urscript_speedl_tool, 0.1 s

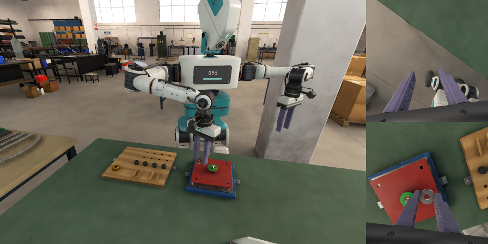R 78 455 591, -1 100 0, -74 -1 67, 33. L 507 403 783, 0 100 0, -85 0 -52, 54. Base. Camera 539, 0 43 90, 100 -1 0

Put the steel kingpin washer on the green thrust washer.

speedl(in_tool([-0.064, -0.108, 0.011, 0.00, 0.00, 0.00]), a=5) # right
rq_move(192) # right
speedl(in_tool([0.000, 0.000, 0.000, 0.00, 0.00, 0.00]), a=5) # left
rq_move(148) # left
set_base([0.000, 0.000, 0.00])
